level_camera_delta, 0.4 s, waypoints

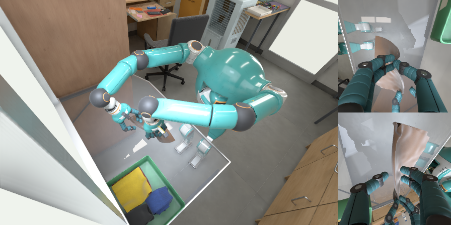R -80 661 442, 51 85 13, 48 -41 78, 26, tips 0 -22 146, 12 20 147, -12 21 147. L 22 644 381, 17 98 14, -75 22 -62, 0, tips 0 5 142, 12 -8 145, -12 -7 145. Base. Camera 1574, 9 78 62, 99 -12 0

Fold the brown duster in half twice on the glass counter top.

R496513511501502501501t500500500i500500500m500500500 Lt500486493i500515493m500513494 B500500500
